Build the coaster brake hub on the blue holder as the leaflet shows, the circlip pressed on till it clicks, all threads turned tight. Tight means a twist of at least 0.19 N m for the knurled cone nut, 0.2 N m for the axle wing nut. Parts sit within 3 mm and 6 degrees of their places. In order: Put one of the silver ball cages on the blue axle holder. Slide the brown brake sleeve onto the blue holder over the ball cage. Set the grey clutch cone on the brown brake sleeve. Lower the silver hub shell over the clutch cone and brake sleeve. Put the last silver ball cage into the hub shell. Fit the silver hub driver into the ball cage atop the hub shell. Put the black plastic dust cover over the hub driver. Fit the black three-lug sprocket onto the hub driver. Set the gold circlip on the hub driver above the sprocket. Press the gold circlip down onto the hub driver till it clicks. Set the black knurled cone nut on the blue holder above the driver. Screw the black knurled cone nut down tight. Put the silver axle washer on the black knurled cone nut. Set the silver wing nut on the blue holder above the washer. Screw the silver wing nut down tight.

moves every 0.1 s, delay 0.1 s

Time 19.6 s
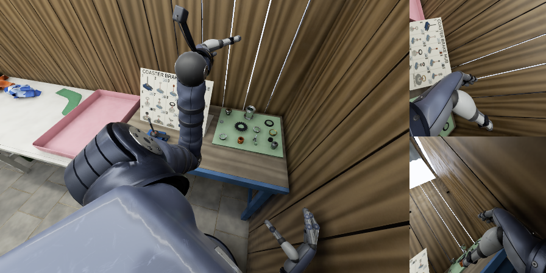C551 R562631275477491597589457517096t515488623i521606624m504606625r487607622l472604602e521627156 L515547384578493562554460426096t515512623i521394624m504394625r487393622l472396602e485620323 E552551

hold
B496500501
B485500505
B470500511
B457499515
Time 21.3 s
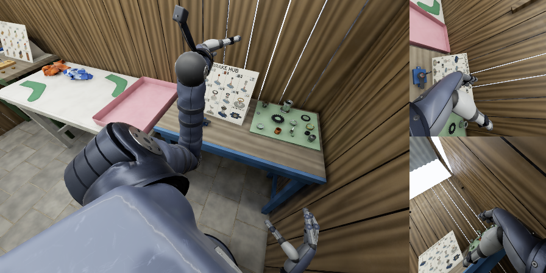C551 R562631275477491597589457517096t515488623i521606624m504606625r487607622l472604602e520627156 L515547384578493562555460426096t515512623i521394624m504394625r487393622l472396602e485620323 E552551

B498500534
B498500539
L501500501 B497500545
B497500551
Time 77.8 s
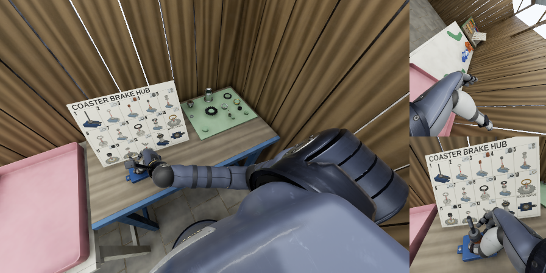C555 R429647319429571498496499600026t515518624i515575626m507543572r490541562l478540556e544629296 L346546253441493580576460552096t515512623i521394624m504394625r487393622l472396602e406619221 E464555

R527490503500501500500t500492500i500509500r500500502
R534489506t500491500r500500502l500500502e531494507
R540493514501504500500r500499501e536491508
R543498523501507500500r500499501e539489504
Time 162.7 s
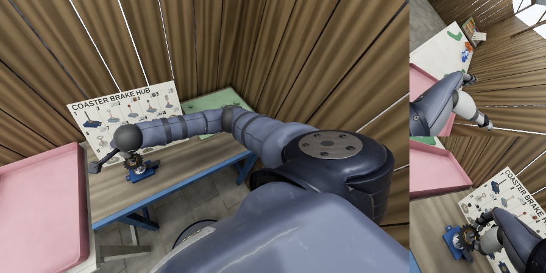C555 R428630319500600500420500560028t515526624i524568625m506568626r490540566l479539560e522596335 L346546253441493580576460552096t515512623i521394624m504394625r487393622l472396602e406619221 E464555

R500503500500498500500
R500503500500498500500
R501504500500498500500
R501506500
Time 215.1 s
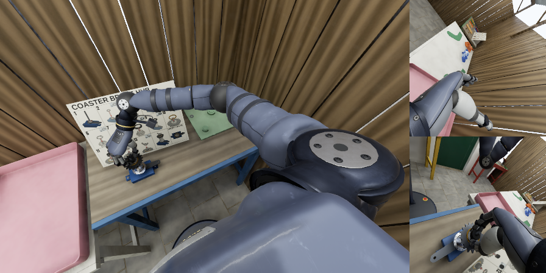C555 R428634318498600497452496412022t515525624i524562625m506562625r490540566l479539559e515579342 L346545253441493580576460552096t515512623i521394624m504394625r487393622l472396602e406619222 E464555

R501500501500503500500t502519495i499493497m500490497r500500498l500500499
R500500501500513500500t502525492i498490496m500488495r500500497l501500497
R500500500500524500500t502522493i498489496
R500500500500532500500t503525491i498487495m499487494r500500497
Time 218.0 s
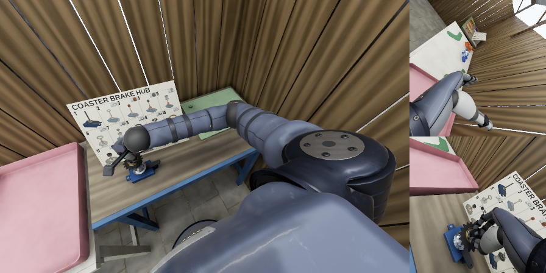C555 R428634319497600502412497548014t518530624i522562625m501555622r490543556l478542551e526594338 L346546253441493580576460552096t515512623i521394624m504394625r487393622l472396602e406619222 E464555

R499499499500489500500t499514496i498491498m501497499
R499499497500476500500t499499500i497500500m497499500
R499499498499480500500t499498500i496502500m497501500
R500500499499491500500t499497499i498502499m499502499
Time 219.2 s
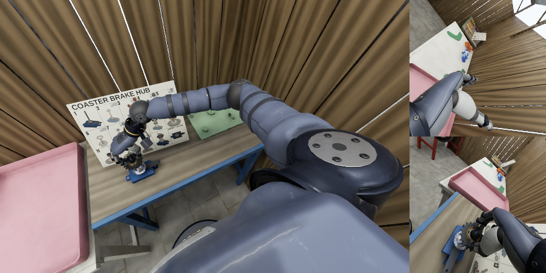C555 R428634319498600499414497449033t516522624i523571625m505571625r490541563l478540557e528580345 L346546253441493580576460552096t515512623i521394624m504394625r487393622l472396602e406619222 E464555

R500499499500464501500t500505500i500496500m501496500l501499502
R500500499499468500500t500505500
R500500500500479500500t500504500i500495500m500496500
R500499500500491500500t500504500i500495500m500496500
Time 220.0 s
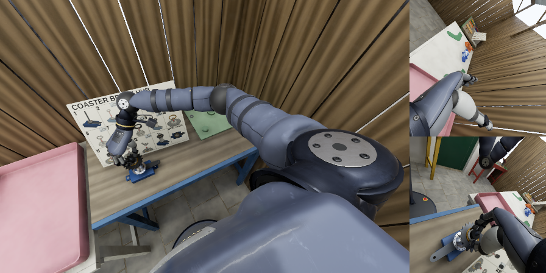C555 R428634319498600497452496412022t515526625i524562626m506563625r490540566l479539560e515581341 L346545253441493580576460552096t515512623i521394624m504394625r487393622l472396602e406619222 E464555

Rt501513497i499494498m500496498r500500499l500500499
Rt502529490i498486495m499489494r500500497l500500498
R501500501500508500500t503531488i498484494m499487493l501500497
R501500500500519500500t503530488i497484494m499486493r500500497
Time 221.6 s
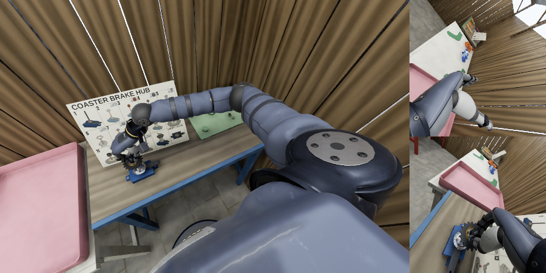C555 R428634319497600499406497466014t523531624i519564626m502557624r490542557l478541551e530582344 L346545253441493580576460552096t515512623i521394624m504394625r487393622l472396602e406619221 E464555

R500500499500484500500t496497500i498502500m499503500
R500500500500493500500t498497500i499503500m499504500
R500500500500491500500t498495500i500505500m499506500r500500501
R500500500500483500500t497494500i502505500m502509501r500500502l500500503
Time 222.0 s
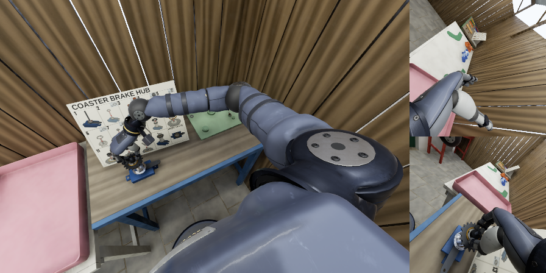C555 R428634319497600498415497447022t519527624i518567626m501561624r490541558l478540552e527581344 L346545253441493580576460552096t515512623i521394624m504394625r487393622l472396602e406619222 E464555

R500500500500474500500t497496500i503503500r500501504l501499503
R500500500500469500500t497506500i505495500m506498501r500500508l501499507
R499499500500473500500t498506500i504495500m504497500
R500499499500482500500t499506500i502494500m503496500
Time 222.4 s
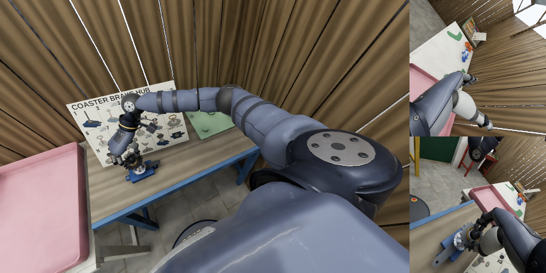C555 R428634319498600497442496418026t516526624i522568626m505566625r490541564l479539558e520582342 L346546253441493580576460552096t515512623i521394624m504394625r487393622l472396602e406619222 E464555

R500500500500491500500t499500500i501494500m501495500
R500500500i500494500
Rm500495500
Rt501514497i499494498m499496498r500500499l500500499
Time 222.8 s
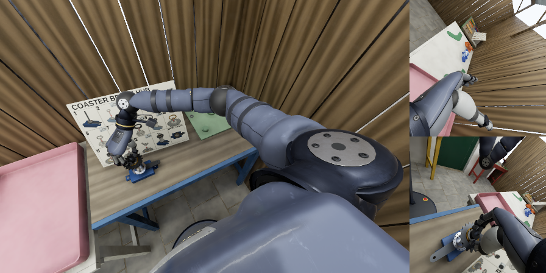C555 R428634319498600497453496412021t515526625i524562626m507562626r490541566l479539560e515582341 L346545253441493580576460552096t515512623i521394624m504394625r487393622l472396602e406619222 E464555

Rt503530490i498487495m499489494r500500497l500500497
R501500501t505543480i497480491m499483490l501500497
Rt506542479m499482490r500500497
R500500499500504500500t506542479i495478490m498480489r500500497l501501497e503497502
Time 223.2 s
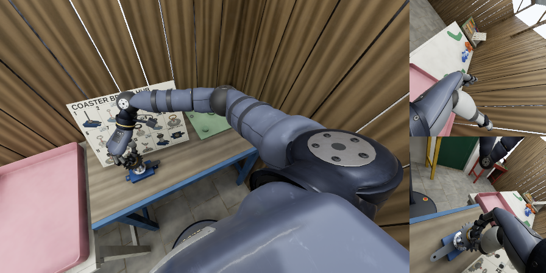C555 R428634319498600497452496412016t515530624i526560625m507562625r490541564l479539557e515582341 L346545253441493580576460552096t515512623i521394624m504394625r487393622l472396602e406619221 E464555

R500500499500513500500i494479491e512497505
R500499500500524500500r500500497l500500498
R499500500500533500500i496476489m505486493r499500497l500500498
R499500499500539500500
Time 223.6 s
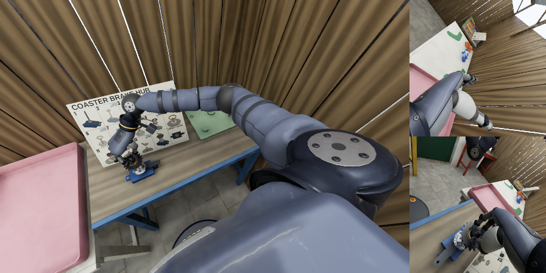C555 R428634319498600498431497427013t515531624i526561626m500557623r491541560l479540554e520581343 L346546253441493580576460552096t515512623i521394624m504394625r487393622l472396602e406619221 E464555

R500500498500536501500t505540480i495475489r500501497l500501498e522507502
R501500497500529500500
R501500497499519500500
Rr499501499l500501499
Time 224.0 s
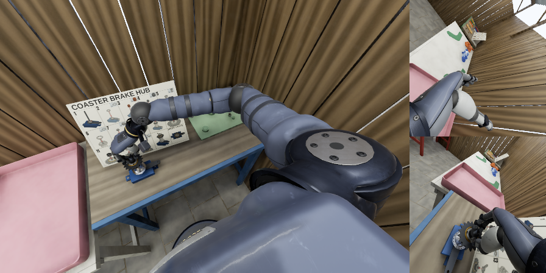C555 R428634319496600499405496468015t513531624i526562626m506559624r490541557l479541552e529583344 L346546253441493580576460552096t515512623i521394624m504394625r487393622l472396602e406619221 E464555

R501500497500501499500
hold
R501500498500500499500t514539480r500501499
R502500498500508499500
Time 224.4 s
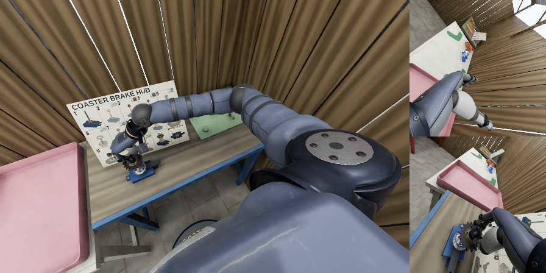C555 R428634319496600499404496472012t507532623i527560625m506559624r490542557l478542551e530583344 L346546253441493580576460552096t515512623i521394624m504394625r487393622l472396602e406619221 E464555

R502500497500518499500t516539480i493476488m499483491
R502500497500524499500
R502500497500525500500t517538480i493475488
R502500496500518500500
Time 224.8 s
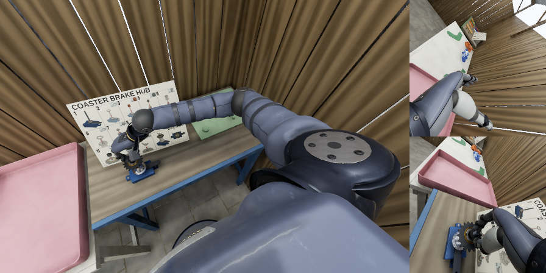C555 R428634320496600500400496500012t508533623i522561625m510559624r490543556l478542551e531585343 L346546253441493580576460552096t515512623i521394624m504394625r487393622l472396602e407619221 E464555

R502500495500508499500t518539480
hold
Rt519537480i492474487
Rt517534483i492475488
R502499493500489499500t509516495i496489496m498494497
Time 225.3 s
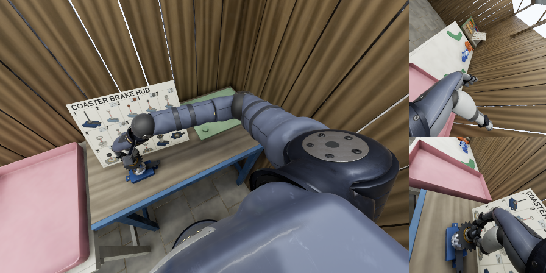C555 R428634320496600501401496512009t508535622i527560625m510557624r490543556l478542551e531588341 L346546253441493580576460552096t515512623i521394624m504394625r487393622l472396602e406619221 E464555

R502500493500476499500t500499500i501500500m500501500
R502500493500479499500t500498500i501501500m501502500
R502500494499490499500t500497500i501502500m501503500
R502500495t501497500i500503500m501503500
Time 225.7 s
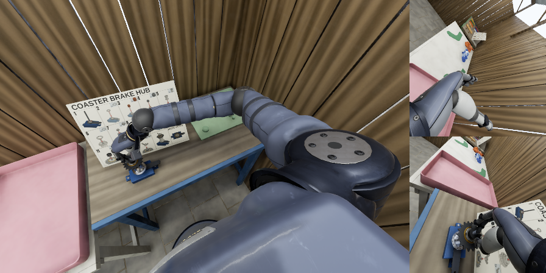C555 R428634319496600500401496490013t507533623i528562626m510559624r490543556l478542551e531584343 L346546253441493580576460552096t515512623i521394624m504394625r487393622l472396602e406619221 E464555

Rt504491501i500509500m500510500r500498502l500499502
R501500497500493500500t508490501i498508499m499511500r500497504l500499503
R501500498500485500500t509491501i497505499m497510500r500498506l501497504
R501500500500475500500t504498501i497501500m497503501l501499505e493487504
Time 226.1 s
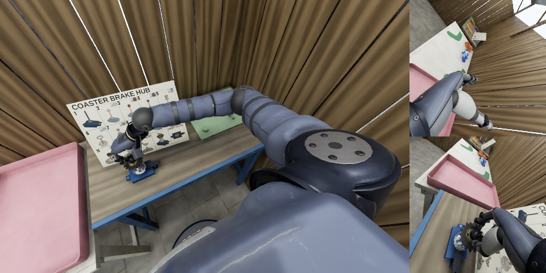C555 R428634319496600499401496483030t510524623i527570626m510569625r490541558l478541553e530584344 L346546253441493580576460552096t515512623i521394624m504394625r487393622l472396602e406619222 E464555

R500501501500467500500m497499501
R499500501500463500500r500500502l500500503
R500500500500461500500r500500502
R500499500500464500500t500505500i499494500m500494500r500500503l500500502
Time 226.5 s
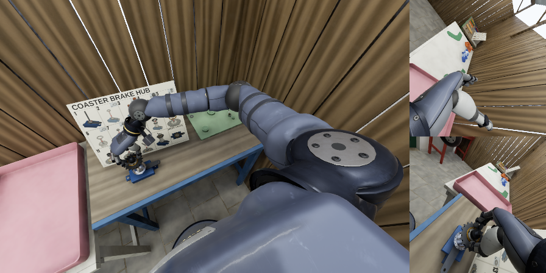C555 R428634319497600498419497441034t515522624i524571625m506572626r490540563l479539558e525581344 L346546253441493580576460552096t515512623i521394624m504394625r487393622l472396602e406619221 E464555

R500499500500471500500
R500499500500482500500t500505500i500494500m500494500
R501500500500492500500t500504500i500494500m500494500
Rt500504500i500494500m500494500
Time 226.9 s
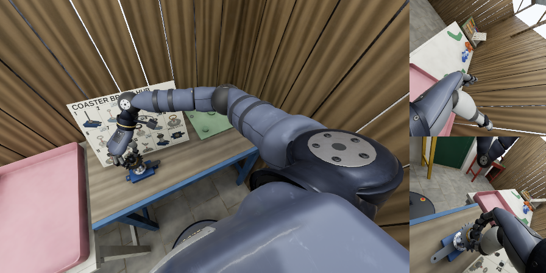C555 R428634319498600497451496413024t515526624i524565626m506566626r490540566l478539560e516581341 L346546253441493580576460552096t515512623i521394624m504394625r487393622l472396602e406619222 E464555

Rt500499500i500494500m500494500
R500500500t501509498i499496499m500495498
Rt503526491i498489495m499489494r500500498l501500498
Rt505540482i497482492m499483490r500500497
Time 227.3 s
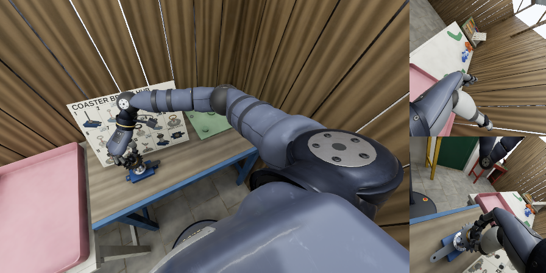C555 R428634318498600497453496412020t515526625i524561626m506562626r490540566l478539560e515581341 L346546253441493580576460552096t515512623i521394624m504394625r487393622l472396602e406619222 E464555

Rt505542479i497480491m499481489l501500497
R500500500500506500500i496479491m499480490r500500497
R500500499500517500500m498479489r500500497l501500498
R501500499500527500500t506540480m497478489l500500498e523496509
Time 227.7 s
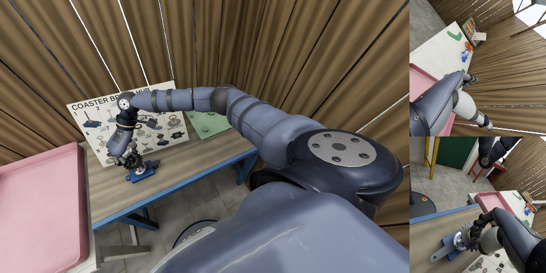C555 R428634319498600497449496414016t514530624i526560625m508562625r490540562l479539557e516581341 L346546253441493580576460552096t515512623i521394624m504394625r487393622l472396602e406619221 E464555

R500500500500535500500r500500497l500500498
R500500500500538500500e524502505
R500500500500534500500t510540480m496478488r500501497l500501498e520510500
R500500500500528500500
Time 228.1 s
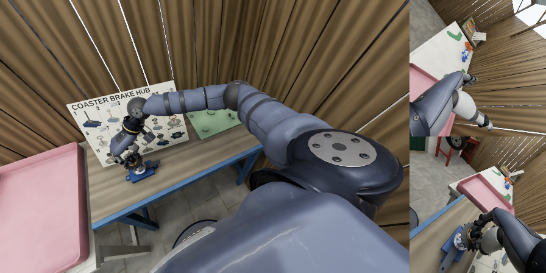C555 R428634319497600498415497448015t511530624i526559625m510562626r490540559l479539554e527581345 L346546253441493580576460552096t515512623i521394624m504394625r487393622l472396602e406619222 E464555

R500500500500516500500
R500500500500505500500t510541479r500501499l500501498
hold
hold
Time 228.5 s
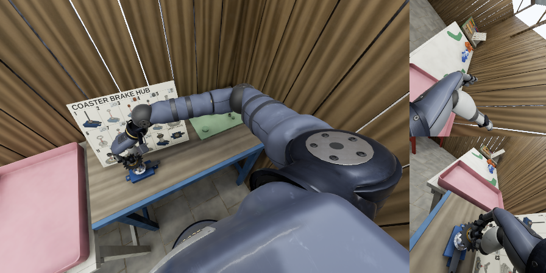C555 R428634319497600499404496472015t513530624i526559625m507562625r490541557l478541552e530583344 L346546253441493580576460552096t515512623i521394624m504394625r487393622l472396602e406619222 E464555

R500500500500511500500t510541479i494480491r499501499l500501499
R500500500500522500500
R500500500500526500500
R500500500500525500500i499476490m499479489r500501499
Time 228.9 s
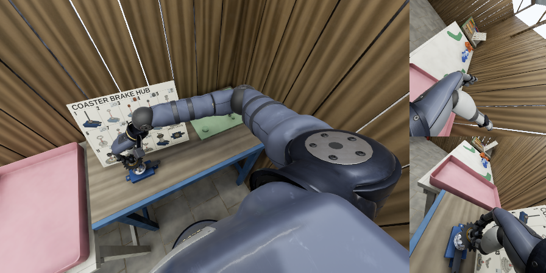C555 R428634319496600500401496488017t516530624i521562626m506561625r490542556l478542551e531584344 L346546253441493580576460552096t515512623i521394624m504394625r487393622l472396602e406619222 E464555

R500500499500515500500
R500499499500505500500t500540480i502475489m501483491r500501500
R500499499t494535483i505474489m505491495
Rt489527488i503476491m505495497r500501500
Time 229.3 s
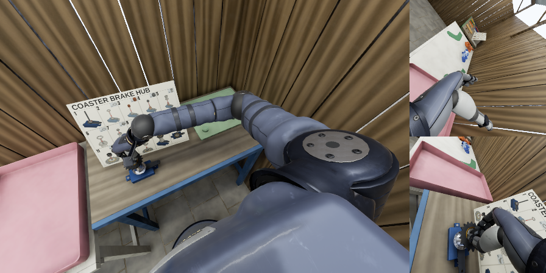C555 R428634319496600500401496511010t527534623i517564626m501554623r490543556l478542551e530588342 L346546253441493580576460552096t515512623i521394624m504394625r487393622l472396602e406619221 E464555

R499499498500498500500t492522492i500480493m503494497
R499499496500486500500t496509498i503492498m499496498r500500499
R500500496500476500500t501502499i500501500m497497499r500499500
R500500497499482500500t503501499i499503500m498499499
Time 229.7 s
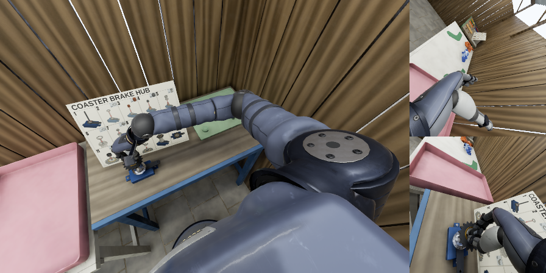C555 R428634319496600501400496503015t524530624i521563626m504558624r490543556l478542551e531586343 L346546253441493580576460552096t515512623i521394624m504394625r487393622l472396602e406619221 E464555

R500500498499493500500t502499499i499504500m499501499
Rt501498499i499504500m498503499
R500498498t495492501i501506500m500512501r500499504l501498503
R500489499t492493501i502504499m502514501r500499503l500499503
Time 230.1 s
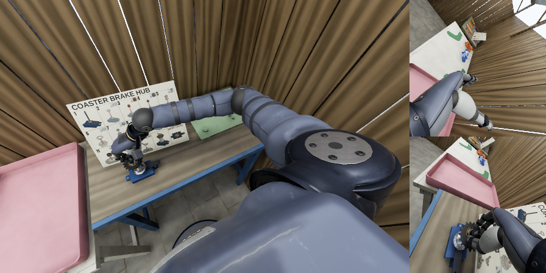C555 R428634319496600500401496487019t526529623i520568626m501559623r490543556l478542551e530584344 L346546253441493580576460552096t515512623i521394624m504394625r487393622l472396602e406619221 E464555

R501480501t491495501i503502499m505511501r500498507l501498506
R504477504t494499500m504503501r500500504l500499503
R507478507t496500500r500500503l501498503e506484507
R508485509i501499500r500500502l501499503e508487506
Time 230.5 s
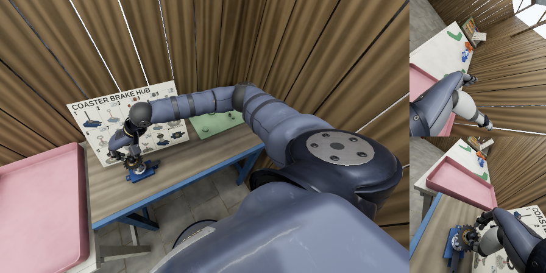C555 R428627319496600499401496487034t517523624i523571625m505572625r490541562l478540556e531581345 L346546253441493580576460552096t515512623i521394624m504394625r487393622l472396602e406619222 E464555

R507494508m501500500r500500502e508495503
R504498505r500500502
Rr500500502l500500501
R500500500
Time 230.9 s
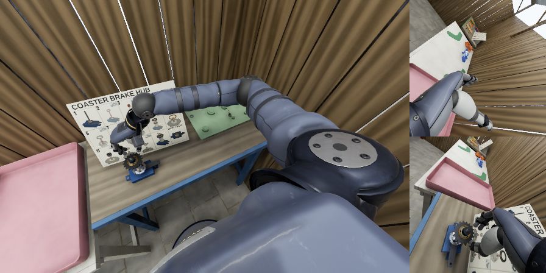C555 R431623322496600499401496487033t515523624i524570625m506571625r490541565l479539559e534577347 L346545253441493580576460552096t515512623i521394624m504394625r487393622l472396602e406619222 E464555

Rr500499501
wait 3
R500501500
hold
hold
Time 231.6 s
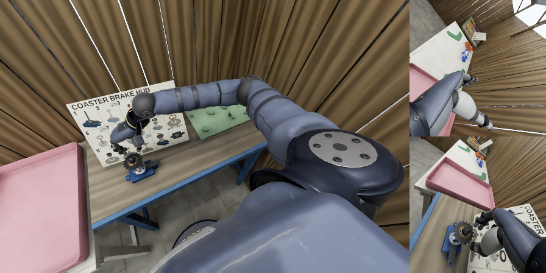C555 R431623322496600499401496487033t515523624i524570625m506571625r490540566l479539559e534577347 L346545253441493580576460552096t515512623i521394624m504394625r487393622l472396602e406619222 E464555

hold
Rt500499501i500502501m500499500
Rt500492501i499511502m499492496
Rt499480502i496523502m499476477
Rt500471499i494528499m499476462
Rt500474497i494523496m503485461
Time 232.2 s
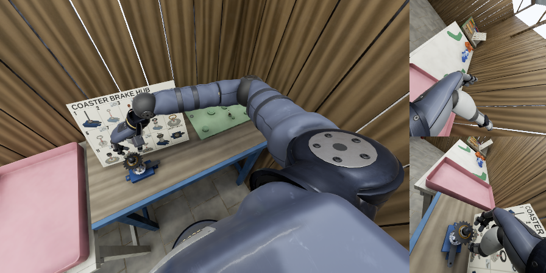C555 R431623322496600499401496487042t515514626i522583628m503559618r490540566l479539559e534577347 L346545253441493580576460552096t515512623i521394624m504394625r487393622l472396602e406619222 E464555

Ri495512496m502496474
Rm500499488
Rm500499494
hold
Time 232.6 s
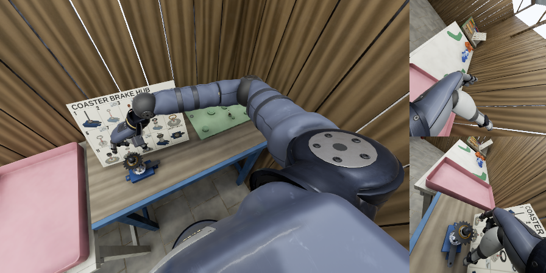C555 R431623322496600499401496487071t515489623i516605624m507544577r490540566l479539559e534577347 L346545253441493580576460552096t515512623i521394624m504394625r487393622l472396602e406619222 E464555

hold
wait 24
Ri501500500m500500502
Ri503500501m499503518
Ri506501501m498519539
